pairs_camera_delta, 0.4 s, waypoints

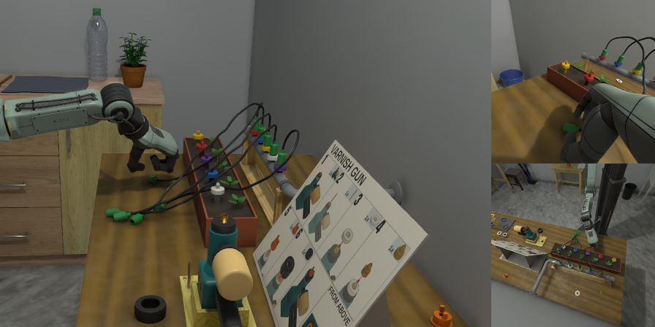R -245 17 1467, -25 76 60, 87 -9 48, 19, tips 22 29 129, 23 82 131, 7 52 90, -13 48 80. Base. Camera 564, 7 -94 -33

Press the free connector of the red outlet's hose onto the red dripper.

position x=+5 y=+5 z=+6 rotation rx=-1.8 ry=-2.0 rz=-3.6 grip=-3 thumb thumb_x=+1 thumb_y=+4 thumb_z=+0 index index_x=+0 index_y=-2 index_z=+0 middle middle_x=+1 middle_y=+0 middle_z=+0 ring ring_x=+0 ring_y=+0 ring_z=+1 | base forward=+0 left=+0 turn_left=+0.0
